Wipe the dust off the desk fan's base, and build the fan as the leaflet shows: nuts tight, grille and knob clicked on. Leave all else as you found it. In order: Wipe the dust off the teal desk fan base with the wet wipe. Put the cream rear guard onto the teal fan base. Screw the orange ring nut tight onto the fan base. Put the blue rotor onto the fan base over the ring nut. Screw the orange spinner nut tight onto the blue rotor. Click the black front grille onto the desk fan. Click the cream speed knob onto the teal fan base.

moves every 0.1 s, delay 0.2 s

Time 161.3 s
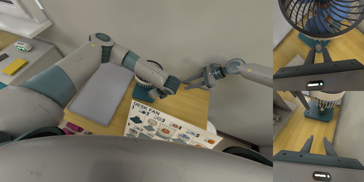C561 R582656347442580512520500598046e657570268 L526665334483593531588500548027e462578344 E506560

hold
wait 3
L499505499
L499511499
L498515499
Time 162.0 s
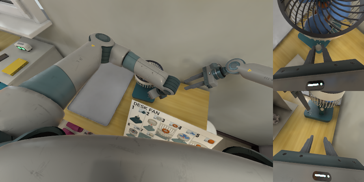C561 R582656347442580512520500598046e657570268 L526666334483593531588500548027e462579344 E506560

L499515500
L499513500
L499511499
L499510499
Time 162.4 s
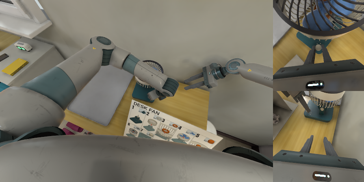C561 R582656347442580512520500598046e657570268 L525670334483593531588500548027e462582343 E506560

L499508499
L499505499
hold
hold
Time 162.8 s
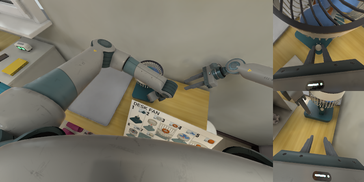C561 R582656347442580512520500598046e657570268 L525674334483593531588500548027e462584342 E506560

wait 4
L498499499
hold
hold
L498503499
L498507499
L498510499e503504498
L498514499
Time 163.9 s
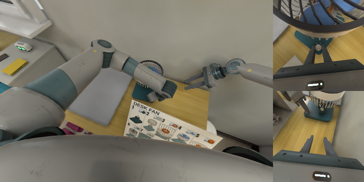C561 R582656347442580512520500598046e657570268 L525674334483593531588500548027e461585342 E506560

L498517499
L498520499
hold
hold
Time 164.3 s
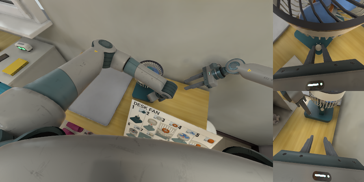C561 R582656347442580512520500598046e657570269 L526675335483593532588500548027e463585343 E506560

hold
hold
hold
L498514499
L498508499
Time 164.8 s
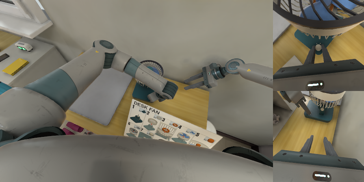C561 R583656348442580512520500598046e658571269 L526675335482592534588500548027e464585343 E506560

L498502499
L498497499
L498496499
hold
L498496499
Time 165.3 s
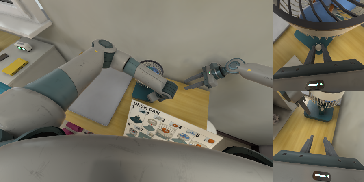C561 R582656347442580512520500598046e657570268 L525674334483593532588500548027e462584342 E506560

hold
hold
hold
hold
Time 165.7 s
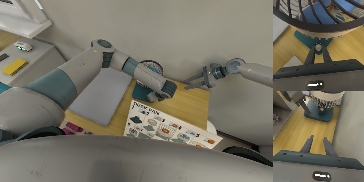C561 R582655347442580512520500598046e657570267 L525674334483593531588500547027e461584342 E506560

L500498499
L499499499501500500517
L499499499
hold
hold
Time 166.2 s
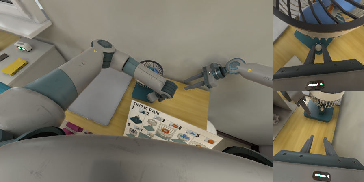C561 R582656347442580512520500598046e657570267 L525674334483593532588500548041e462585342 E506560

L499500499
L500495497
L502487495e504492502
L504478492e506487503
L507470491500500500508e508482504
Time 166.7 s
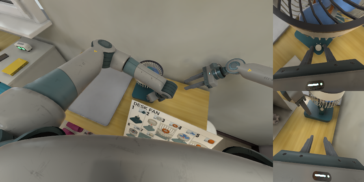C561 R582656347442580512520500598046e657570268 L525674334483593532588500548044e462584342 E506560

L510462491e511478504
L513455491500500500506
L515453492
L515456493
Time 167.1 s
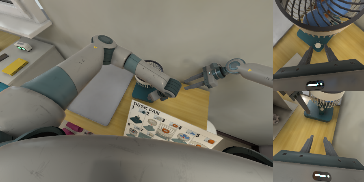C561 R582656347442580512520500598046e657570268 L527666332483593532588500548052e464579343 E506560

L512465494
L508474495
L504484497
L501492498500500500503
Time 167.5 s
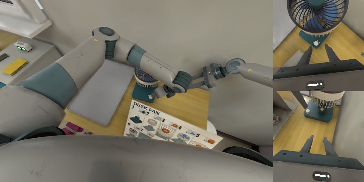C561 R582656347442580512520500598046e657570268 L532652329483593532588500547058e469572344 E506560

hold
hold
hold
hold
